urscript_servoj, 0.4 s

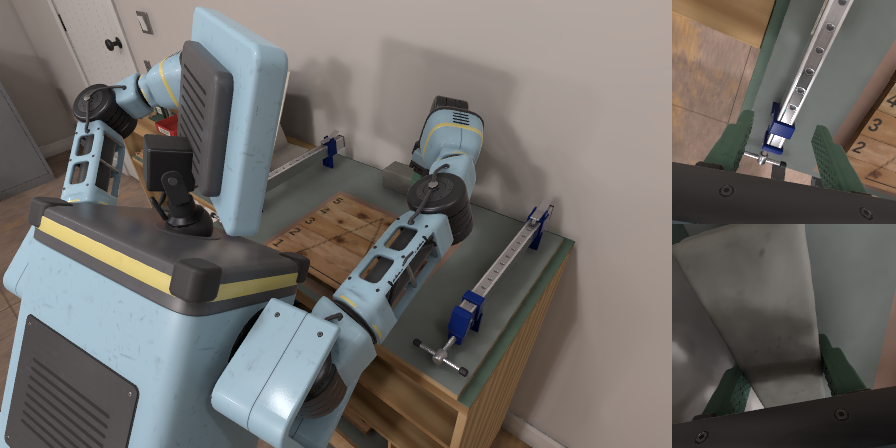R joints 143 17 -104 40 120 -87 124, 714 -181 48, 5 26 -97, -98 20 0, 58. L joints 162 34 -98 92 -60 101 56, 508 174 160, 0 0 -100, -4 -100 0, 57. Torso joints 243. Base. Camera -133 -464 612, 66 43 -61, 50 -86 -6
servoj([2.4879, 0.2937, -1.8192, 0.6919, 2.0857, -1.5214, 2.1557]) # right
rq_move(121) # right
servoj([2.8328, 0.6020, -1.7092, 1.6118, -1.0485, 1.7670, 0.9851]) # left
rq_move(122) # left
set_torso([0.243])
set_base([0.000, 0.000, 0.0000])

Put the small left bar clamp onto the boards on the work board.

servoj([2.5042, 0.2913, -1.8093, 0.6867, 2.0856, -1.5453, 2.1521]) # right
rq_move(144) # right
servoj([2.8102, 0.5929, -1.7114, 1.6166, -1.0649, 1.7469, 0.9750]) # left
rq_move(129) # left
set_base([0.000, 0.000, -0.0003])
